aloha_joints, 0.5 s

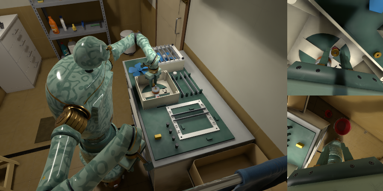R joints 137 77 -101 127 154 -128 121, 390 -339 995, 0 0 -100, -41 -91 0, 38. L joints 108 67 -97 132 122 -105 58, 406 272 868, 0 0 -100, 64 77 0, 32. Torso joints 211. Base. Camera 488 -575 1659, -12 67 -73, 99 14 -4
[1.894, 1.172, -1.697, 2.296, 2.133, -1.831, 1.011, 0.29, 2.383, 1.348, -1.762, 2.221, 2.679, -2.229, 2.107, 0.34, 0.211, 0.000, 0.000, 0.000]

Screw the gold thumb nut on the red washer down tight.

[1.992, 1.167, -1.808, 2.293, 2.126, -1.771, 2.110, 0.29, 2.383, 1.347, -1.762, 2.221, 2.679, -2.229, 2.107, 0.34, 0.211, 0.000, 0.000, 0.000]
